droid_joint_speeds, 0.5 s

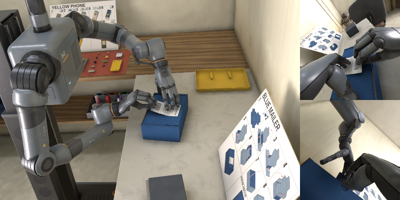R joints -7 21 -61 103 -108 -62 107, 413 29 900, 93 2 -37, 37 4 93, 2, tips 16 37 123, 24 56 124, 6 55 124, -13 54 120. L joints 30 56 -43 130 61 -64 0, 460 70 893, 1 3 -100, -41 91 3, 96, tips 17 13 122, 29 -106 123, 6 -106 125, -18 -107 121. Torso joints 638. Base. Camera 579 -1117 1686, -13 82 -55, 99 9 -10

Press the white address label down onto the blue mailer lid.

[-0.07, -0.02, 0.01, 0.13, 0.12, 0.08, -0.16, 0.65, 0.001, -0.039, -0.001, 0.002, 0.022, 0.002, 0.000, 0.025, 0.002, -0.003, 0.031, 0.002, 0.00, 0.00, 0.00, 0.01, 0.00, 0.00, 0.00, 0.00, 0.000, 0.000, 0.000, 0.000, 0.000, 0.000, 0.000, -0.002, -0.002, 0.000, 0.000, 0.000, 0.000, 0.000, 0.000, 0.000]
